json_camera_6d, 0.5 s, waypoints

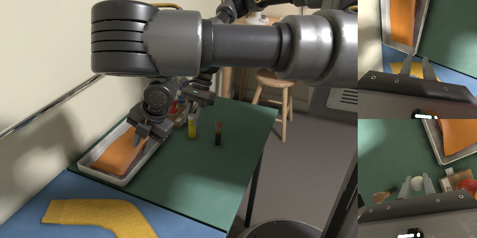R 43 7 1077, -24 94 22, -80 -32 50, 28. L -103 75 855, -30 69 66, 84 51 -15, 26. Base. Camera 685, -1 -83 -56
{"right": {"position": [0.043, 0.007, 1.077], "rotation": [-0.543, 0.056, -0.838, -0.804, -0.325, 0.499], "gripper": 0.028}, "left": {"position": [-0.103, 0.075, 0.855], "rotation": [0.443, -0.510, 0.737, 0.844, 0.515, -0.151], "gripper": 0.026}, "base": [0.000, 0.000, 0.000]}

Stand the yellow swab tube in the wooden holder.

{"right": {"position": [0.055, -0.048, 1.063], "rotation": [-0.543, 0.056, -0.838, -0.803, -0.325, 0.499], "gripper": 0.017}, "left": {"position": [-0.103, 0.075, 0.855], "rotation": [0.443, -0.510, 0.737, 0.844, 0.515, -0.151], "gripper": 0.026}, "base": [0.000, 0.000, 0.000]}
